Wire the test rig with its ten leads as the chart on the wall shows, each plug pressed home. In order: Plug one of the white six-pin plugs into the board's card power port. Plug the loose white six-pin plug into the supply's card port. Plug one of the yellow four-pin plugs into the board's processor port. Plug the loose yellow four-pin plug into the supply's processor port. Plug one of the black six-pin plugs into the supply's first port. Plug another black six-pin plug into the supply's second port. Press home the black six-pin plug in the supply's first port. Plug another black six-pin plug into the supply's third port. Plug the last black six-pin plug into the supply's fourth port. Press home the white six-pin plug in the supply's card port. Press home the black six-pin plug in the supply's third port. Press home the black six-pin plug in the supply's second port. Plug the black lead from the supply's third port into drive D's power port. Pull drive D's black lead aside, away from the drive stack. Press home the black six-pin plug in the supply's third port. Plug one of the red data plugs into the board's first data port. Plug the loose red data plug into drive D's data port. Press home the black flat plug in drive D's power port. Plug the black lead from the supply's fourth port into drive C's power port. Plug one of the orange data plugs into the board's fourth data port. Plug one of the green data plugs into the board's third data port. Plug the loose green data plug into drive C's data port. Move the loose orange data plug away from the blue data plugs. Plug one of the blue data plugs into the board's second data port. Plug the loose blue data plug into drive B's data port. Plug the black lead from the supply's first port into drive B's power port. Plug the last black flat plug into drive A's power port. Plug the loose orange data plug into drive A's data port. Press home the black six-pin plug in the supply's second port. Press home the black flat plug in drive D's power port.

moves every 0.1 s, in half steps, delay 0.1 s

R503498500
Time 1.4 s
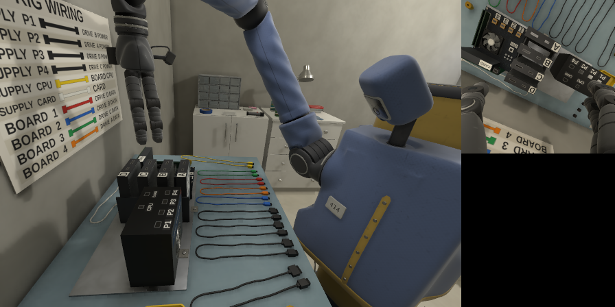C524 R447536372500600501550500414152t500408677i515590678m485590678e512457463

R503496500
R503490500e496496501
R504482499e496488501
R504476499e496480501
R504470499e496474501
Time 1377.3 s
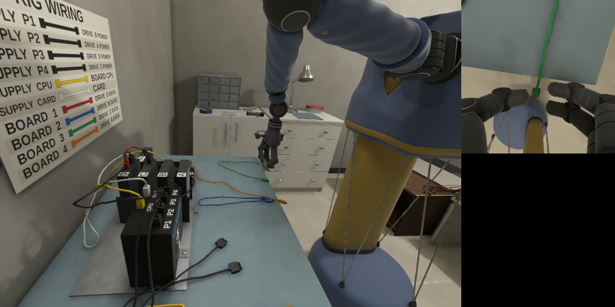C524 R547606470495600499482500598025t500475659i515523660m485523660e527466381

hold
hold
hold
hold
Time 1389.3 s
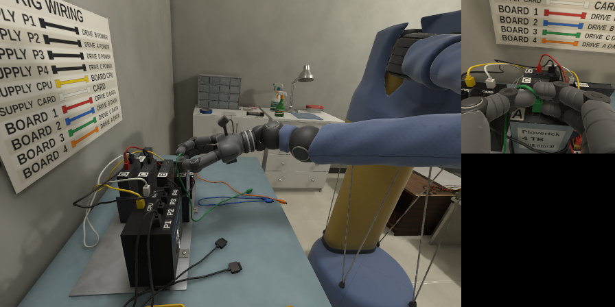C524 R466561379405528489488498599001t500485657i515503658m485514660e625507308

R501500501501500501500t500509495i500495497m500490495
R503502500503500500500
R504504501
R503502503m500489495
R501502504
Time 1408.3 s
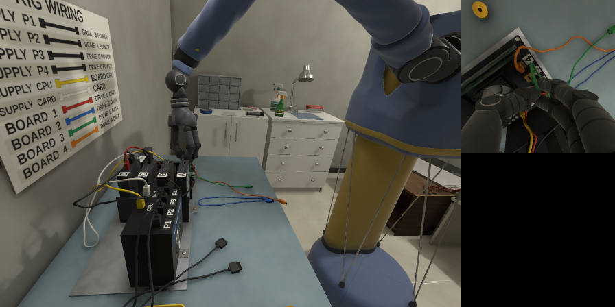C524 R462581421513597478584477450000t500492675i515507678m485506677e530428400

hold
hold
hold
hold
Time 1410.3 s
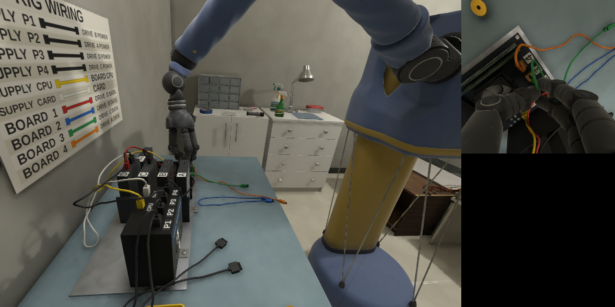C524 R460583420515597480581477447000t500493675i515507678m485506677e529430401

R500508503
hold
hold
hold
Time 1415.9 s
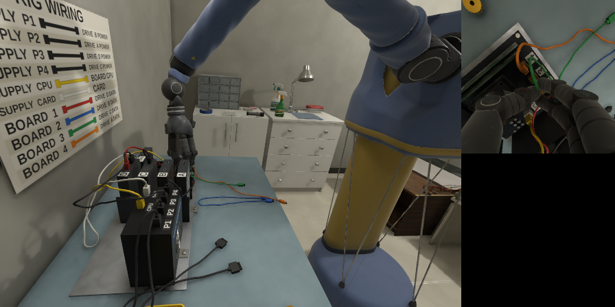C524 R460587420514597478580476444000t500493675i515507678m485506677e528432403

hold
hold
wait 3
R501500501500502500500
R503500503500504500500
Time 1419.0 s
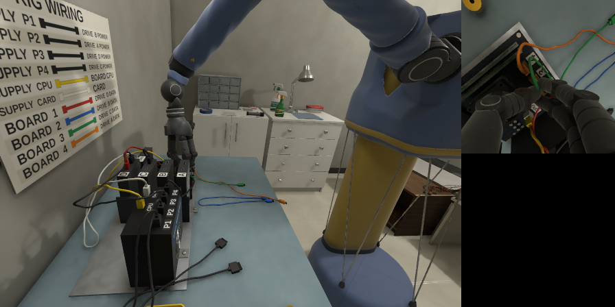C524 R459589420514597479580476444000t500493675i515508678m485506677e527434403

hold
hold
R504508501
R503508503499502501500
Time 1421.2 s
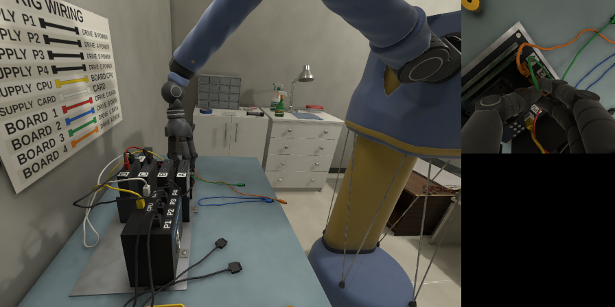C524 R459590420514597478580476445000t500493674i515508678m485506677e526435403

R504498501t500487502i500510500m500512501
R503492500t500486503i500510501
R501480499t500491501
R504468496t500497500
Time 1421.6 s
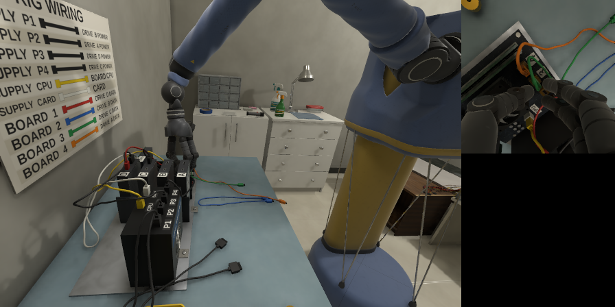C524 R459589419514597478580476445014t500481677i515517678m485517678e527434403

R506462494t500500499i500501500
R507454493t500501500
R511446494t500501500
R516438502
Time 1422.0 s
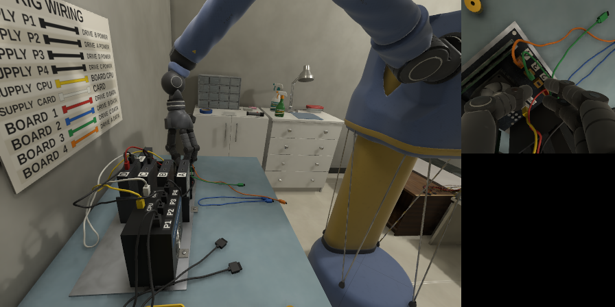C524 R460581418514597478580476445017t500479676i515519678m485518678e530429401

R515436510
R511458509
hold
hold
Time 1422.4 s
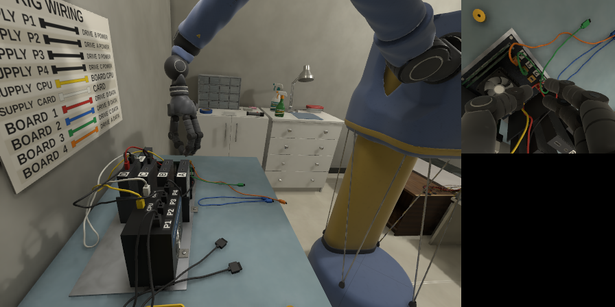C524 R463571419514597478580476445016t500480676i515519678m485518678e534421399

hold
hold
hold
hold
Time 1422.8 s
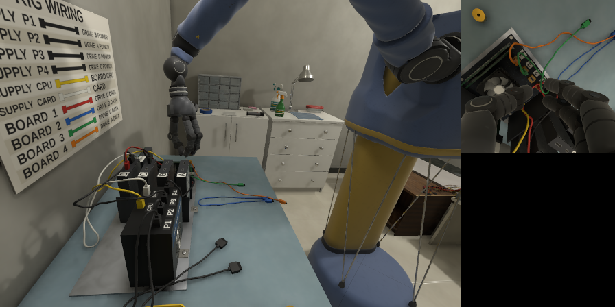C524 R463571419514597478580476445016t500480676i515519678m485518678e534422399

R504496501
hold
R503498503
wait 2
R513496502501484501500
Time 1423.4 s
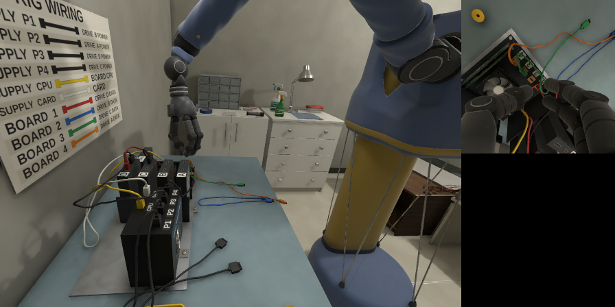C524 R463571419514597478580476445016t500480676i515519678m485518678e534422399

R523496503504468501500
R528494503504464501500
R527494502503464503500
R527494502503462503500
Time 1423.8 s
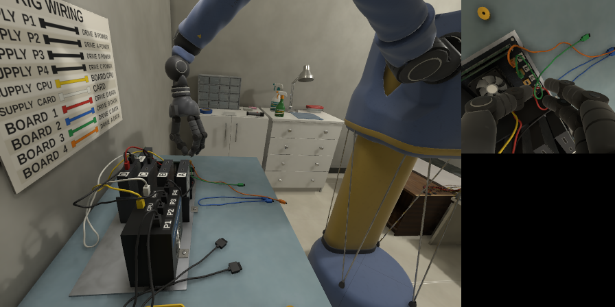C524 R467571419517597483589478460016t500480676i515519678m485518678e536423393

R528496503503462503500
R528496503504464504500
R528496503504464504500
R528496503503462503500
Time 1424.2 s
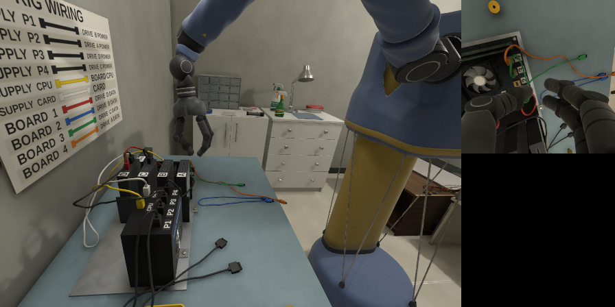C524 R472571419518598490597481485016t500480676i515519678m485518678e540424383

R528496503503462503500
R527496505503464503500
R528494503501464504500e516516465
R528494503501464504500e517516463
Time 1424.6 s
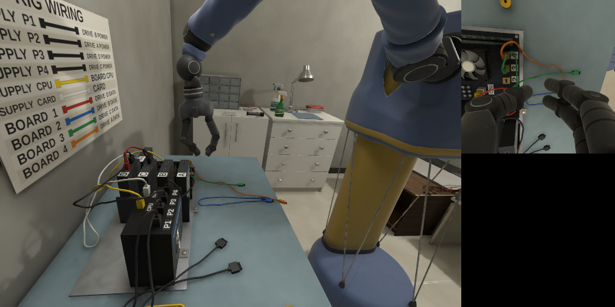C524 R478570420517599497598484513016t500480676i515519678m485518678e545427372

R528496503501464504500e517522461
R528496503501462504500e519524459
R528496503501462504500e520518463
R528494503501464504500e520520463
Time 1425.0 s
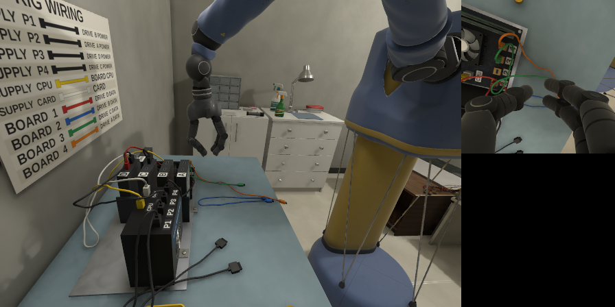C524 R484570420514599502591487539016t500480676i515519678m485518678e551430362

R528496503501464504500e519524465
R528496503499464504500
R530496505499464504500
R528496506499462504500
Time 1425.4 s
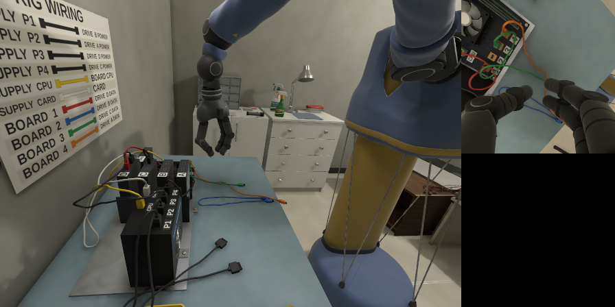C524 R489570420509599506577489563016t500480676i515519678m485518678e557432353

R527496505500464503500
R517496503500480503500
R507496502
R503498503500500500500
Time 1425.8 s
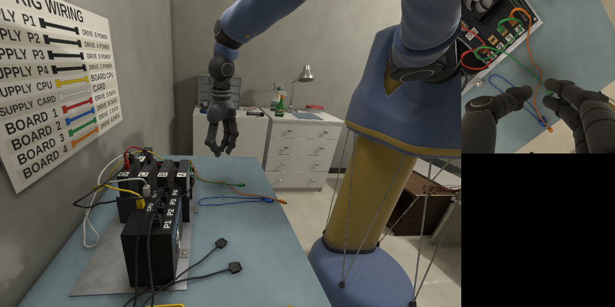C524 R494570420505600507561491579016t500480676i515519678m485518678e562435347

hold
hold
hold
R501496501
hold
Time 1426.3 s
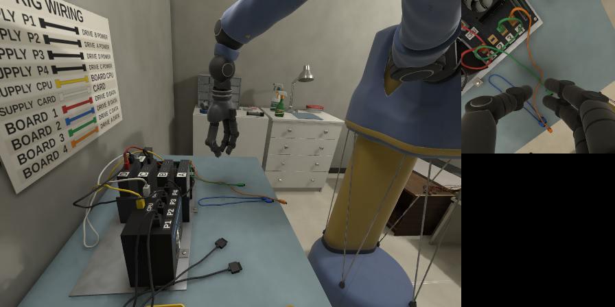C524 R494570420505600507560491579016t500480676i515519678m485518678e562435347

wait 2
Rt500496501i500503501m500504501
Rt500479506i500520505m500521505
Rt500459507i500546506m500540506
Rt500442501i500555501m500558500
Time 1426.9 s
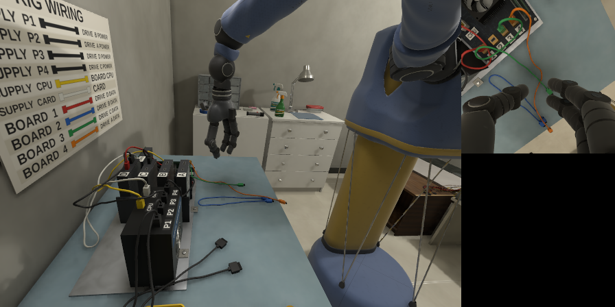C524 R494570420505600507561491579042t500467681i515531682m485531682e562435347

Rt500451495i500550495m500547496
Ri500530493m500533493
Rt500485495m500515496
Ri500505498
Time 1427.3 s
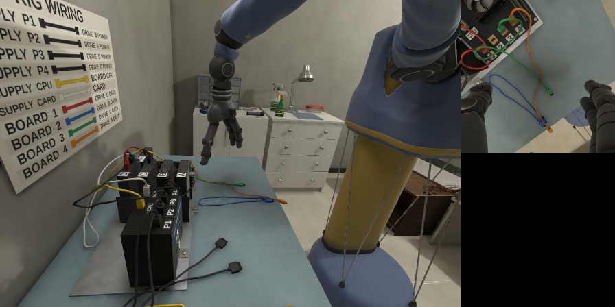C524 R494570420505600507561491579152t500411678i515587679m485587679e562435347

hold
R507506502499490501500t500509500i500492500m500491500
R518522502497476503500t500514500i500488500m500488500
R525534503497468503500i500489499m500490499
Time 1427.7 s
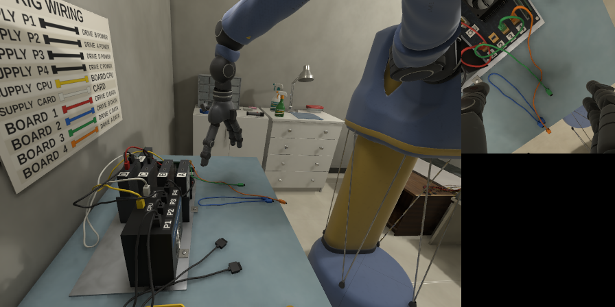C524 R495571420504600507556492582149t500413678i515585679m485584679e562436347

R528538503499464504500t500509499i500489499m500490499
R528538503499462504500t500507500i500488500m500489500
R528538503496464504500t500507500i500487500m500488500
R527538505496464504500t500506500i500487500m500488500
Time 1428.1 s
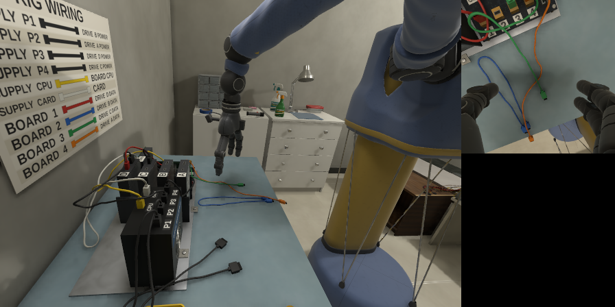C524 R500580421500600506532495595122t500425677i515569678m485570678e564443342

R527538505497464503500t500507500i500488500m500488500
R528538503497464503500t500507500i500487500m500488500
R528538503496464504500t500508500i500487500m500488500
R528536503494464503500t500509500i500488495m500488498
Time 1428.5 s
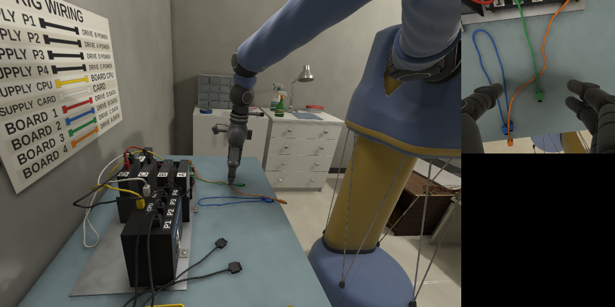C524 R506589421496600503505497600098t500434677i515553678m485555678e563449341

R527536505496464501500t500510499i500488489m500488492e481522510
R523528503496472501500t500510500i500487484m500488487e484518507
R511512503499486501500t500510500i500488488m500488485e491514503
R504500501t500512494i500489493m500489490
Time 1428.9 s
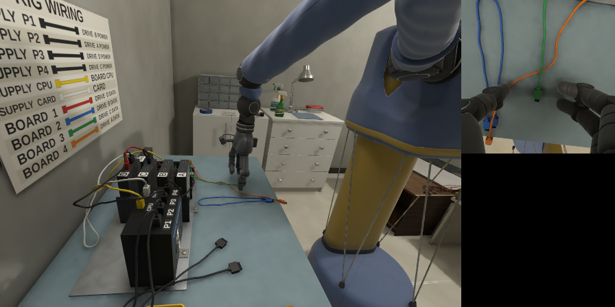C524 R511596421495600499482500598069t500446677i515535664m485538668e560454341

Rt500512490i500490498m500490495
Rt500511485i500494499m500491498
Rt500512488i500496500m500494500
Rt500510492m500497500
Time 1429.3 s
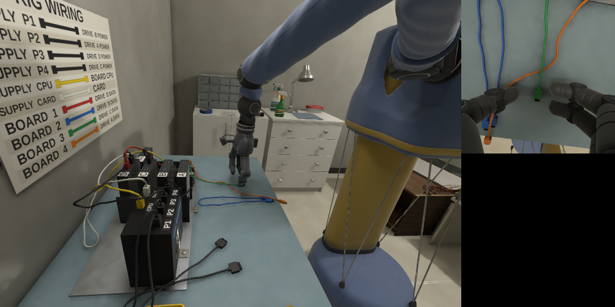C524 R511596421495600499481500598041t500462664i515525660m485526660e561454341

Rt500508497i500499500
Rt500505499
R501502501t500504500i500499500m500499500
R504522504500502500500t500504500
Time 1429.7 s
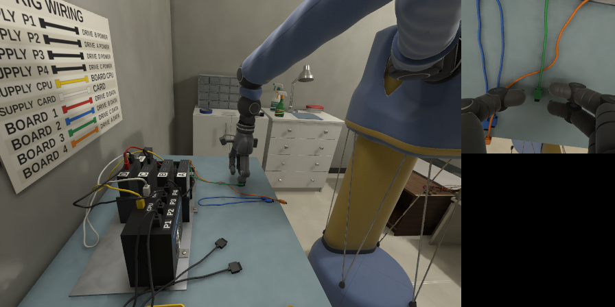C524 R511597421495600499482500598030t500472658i515524660m485525660e560454341

R504540507500504500500t500506498i500496498m500496498
R503536506499504501500t500501499i500498499m500498499
R503524503t500504498i500496498m500496498
R504514501t500499501i500502501m500501501
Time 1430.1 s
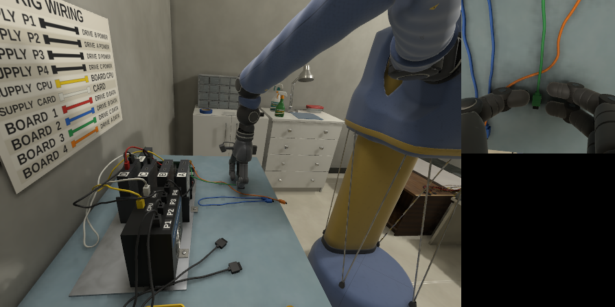C524 R511604422495600499484500599023t500476657i515521659m485522659e558458343

R503510503
hold
Rt500499501
hold
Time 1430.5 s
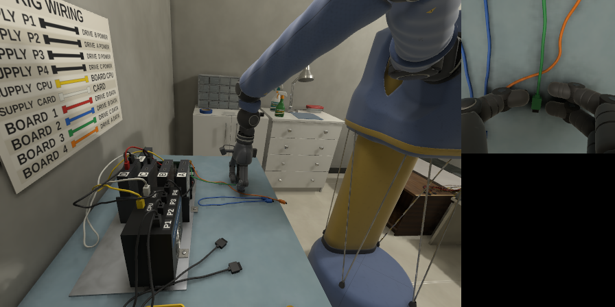C524 R511606422495600499484500599025t500475659i515523660m485522659e557459343

Rm500502501
Rt500505500i500495500m500496501
hold
Rt500505500i500495500m500496501
Rt500503500i500495500m500495500
Rt500503500i500495500m500495500
